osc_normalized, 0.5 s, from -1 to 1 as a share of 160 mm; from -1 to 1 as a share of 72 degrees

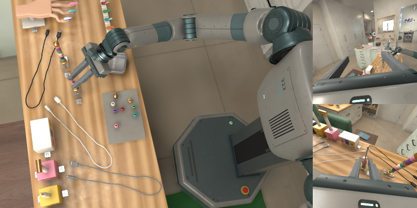R 756 -282 928, 70 28 -65, 36 -93 0, 27. L 633 274 1283, 60 -80 -7, -80 -60 0, 128. Base. Camera 602 218 2115, -12 -30 -95, -99 13 9

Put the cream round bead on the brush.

[-0.276, -0.045, 0.047, -0.002, 0.001, 0.031, 0.58, -0.003, 0.000, 0.001, 0.000, 0.000, 0.000, -1.00, 0.000, 0.000, 0.000]
